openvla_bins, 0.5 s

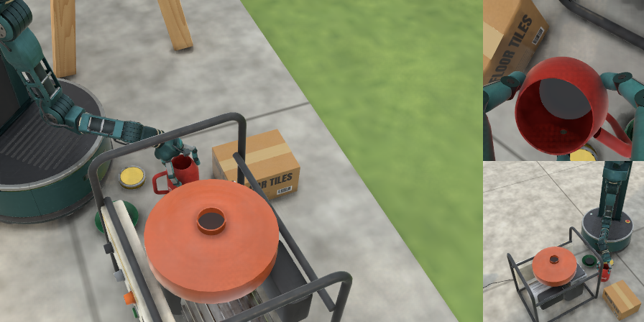R -203 32 2022, 32 67 67, -87 49 -7, 102, tips 0 -59 153, 49 28 152, -54 31 152. Camera 1736, 1 -65 -76

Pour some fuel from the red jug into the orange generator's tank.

129 127 128 128 128 128 150 128 128 128 128 128 128 128 129 127
